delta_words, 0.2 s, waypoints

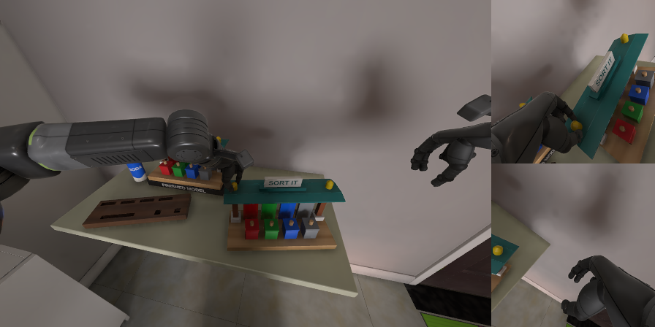R 424 239 297, 0 100 0, 20 0 98, 41, tips 15 19 125, 24 75 125, 6 75 125, -10 40 66, -22 39 60. L -34 319 347, 1 100 2, -48 2 -88, 8, tips 16 -31 124, 16 -64 125, 7 -45 63, -10 -43 56, -22 -42 51. Base. Camera 500, 0 58 82, 100 0 0

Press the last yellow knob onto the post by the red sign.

R right 0t500500500i500500500m500500500r500500500l500500500 L left 14 up 42 near 7 tipaway 0 open 10t500507500i500493500m500500507r500501505l501503504 B500500500
